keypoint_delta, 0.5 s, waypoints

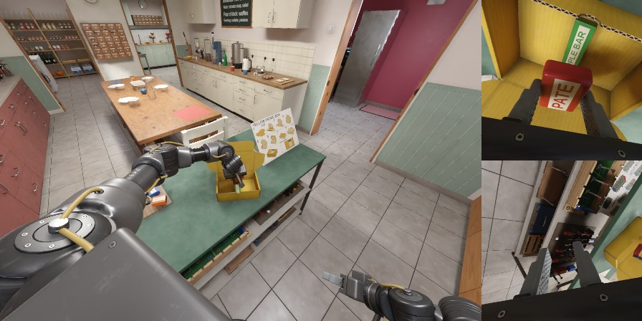R 299 646 171, -38 77 52, -86 -50 11, 31. L -21 655 646, 8 88 48, -98 17 -14, 51. Base. Head 32 40. Camera 767, 0 64 77, 100 0 0

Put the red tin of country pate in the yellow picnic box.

R501500499500499502500499501 L560500509508498504492502500 B500500500 E499500
